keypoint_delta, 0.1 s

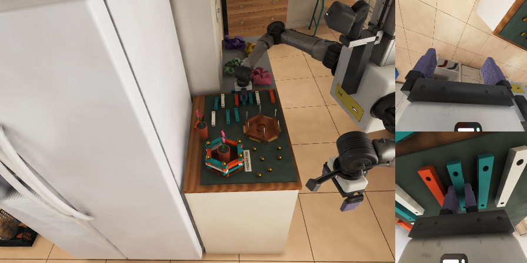R 127 1007 1222, 0 100 0, 100 0 -5, 17. L 295 689 381, 0 100 0, -15 0 99, 94. Base. Camera 1036, -11 71 69, 99 15 0

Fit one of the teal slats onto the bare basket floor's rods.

R500498500506500500494500500
